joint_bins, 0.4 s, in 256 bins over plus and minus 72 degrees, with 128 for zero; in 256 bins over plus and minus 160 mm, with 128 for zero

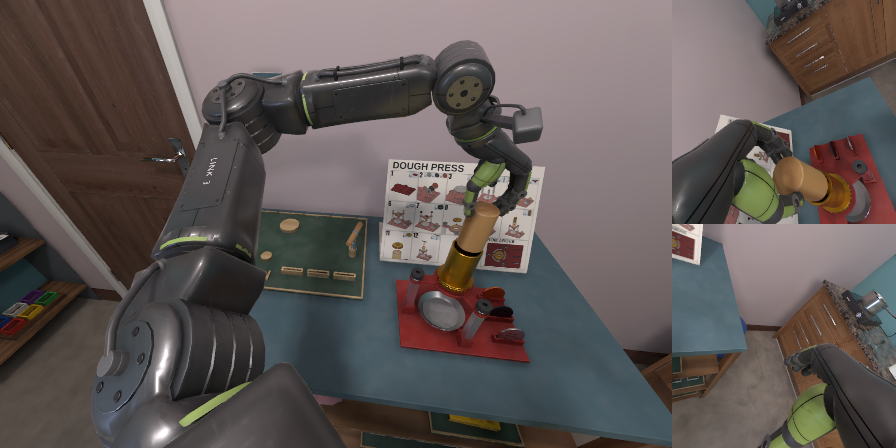R joints 61 69 -34 127 -110 95 -133, 423 -296 251, 0 0 -100, 100 0 0, 96, tips 15 -12 123, 21 106 124, 4 106 125, -13 107 122, -28 104 102. L joints 124 52 -102 103 98 -66 25, 503 184 324, 0 0 -100, -89 46 0, 40, tips 16 -18 124, 24 -73 125, 7 -73 125, -10 -43 56, -22 -41 51. Torso joints 411. Base. Head 51 38. Camera 77 66 573, 50 61 -62, 77 -63 0

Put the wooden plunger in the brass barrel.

128 128 128 128 128 128 128 255 128 128 128 128 128 128 128 128 128 128 128 128 128 128 128 126 129 127 130 125 130 130 68 128 128 128 128 128 128 128 128 128 128 128 128 128 128 128 128 128 128 128 128 128
